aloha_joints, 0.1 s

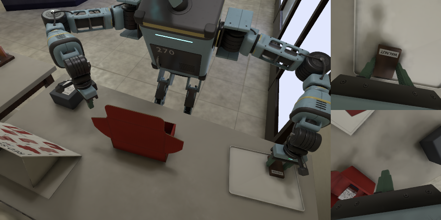R joints 122 52 -97 108 -89 86 -96, 491 -265 135, 0 -1 -100, -48 -88 1, 0. L joints 105 82 -98 89 -92 71 -167, 429 569 19, -1 0 -100, 8 -100 0, 55. Torso joints 399. Base. Camera 937 205 778, -63 -18 -76, -32 95 4
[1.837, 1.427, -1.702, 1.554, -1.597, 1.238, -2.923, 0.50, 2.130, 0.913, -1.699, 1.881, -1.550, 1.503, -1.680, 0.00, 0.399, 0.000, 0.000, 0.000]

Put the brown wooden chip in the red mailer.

[1.895, 1.462, -1.640, 1.604, -1.596, 1.358, -2.912, 0.41, 2.130, 0.914, -1.699, 1.883, -1.550, 1.503, -1.680, 0.00, 0.399, 0.000, 0.000, 0.000]
